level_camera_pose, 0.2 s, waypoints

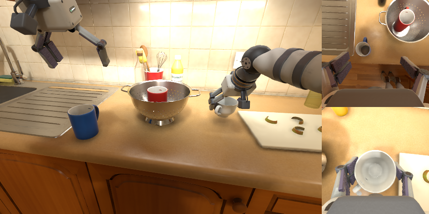R 241 255 534, 0 81 59, 100 0 -1, 85. L -196 76 390, 6 91 42, 99 0 -14, 120. Camera 326, 0 45 89, 100 0 0
R560564383500581559600500499085 L451519347506591542599500486120

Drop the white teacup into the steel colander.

R558552382498578563600500502075
